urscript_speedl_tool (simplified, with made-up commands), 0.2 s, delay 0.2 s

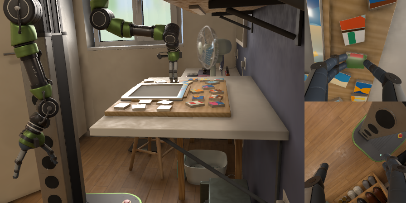R -465 489 1017, -7 99 11, 72 -3 70, 126, tips 0 -75 146, 12 74 147, -12 74 147. L 100 264 1493, 0 100 -1, 17 1 99, 38, tips 0 28 146, 12 -27 147, -12 -27 147. Base. Camera 1166, -1 25 97, 100 5 0

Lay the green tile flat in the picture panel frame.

right: speedl(in_tool([0.000, 0.000, 0.000, 0.00, 0.00, 0.00]), a=5)
right: rq_move(0)
right: set_thumb([0.000, 0.000, 0.000])
right: set_index([0.000, 0.000, 0.000])
right: set_middle([0.000, 0.000, 0.000])
left: speedl(in_tool([0.001, 0.001, -0.042, 0.00, 0.00, 0.00]), a=5)
left: rq_move(219)
left: set_thumb([0.000, 0.005, 0.003])
left: set_index([0.000, -0.005, 0.002])
left: set_middle([0.000, 0.000, 0.000])
set_base([0.000, 0.000, 0.00])
